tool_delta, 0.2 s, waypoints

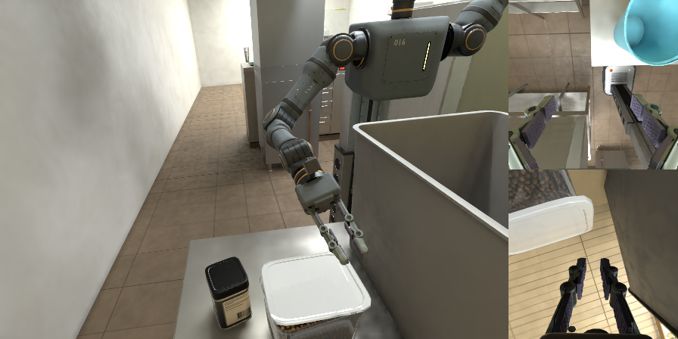R 137 330 324, 26 35 -90, 94 -32 14, 22. L 850 95 655, 0 100 0, -100 0 -10, 106. Camera 540, -3 46 89, 100 7 0

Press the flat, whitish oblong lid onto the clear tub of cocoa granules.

R500457495517517479540 L500500500
